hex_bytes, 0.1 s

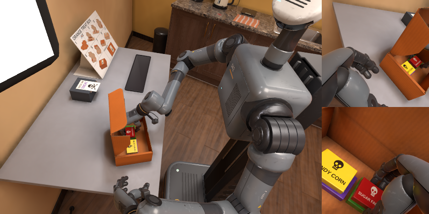R -63 772 543, -1 100 0, -98 -1 -21, 46, tips 16 13 123, 26 76 124, 6 76 124, -15 74 121. L -8 677 248, 38 59 71, 92 -29 -25, 66, tips 17 -6 124, 27 -88 125, 6 -88 124, -16 -88 121. Base. Camera 804, 9 73 68, 99 -12 0

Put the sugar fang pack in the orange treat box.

8008008008008008004E08067E980080282A8008008268017FF8368008008008008008008004FB800800800800800800800800800800800800800800800
